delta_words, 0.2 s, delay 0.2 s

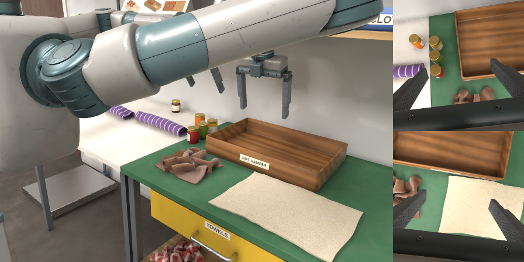R 211 262 880, 16 97 20, 78 0 -63, 128. L 42 247 1115, 36 81 46, 78 1 -63, 128. Base. Camera 529, 1 36 93, 100 -3 0

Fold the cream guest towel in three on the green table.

R away 1 tipaway 0 L down 1 away 1 tipaway 0 B500468501
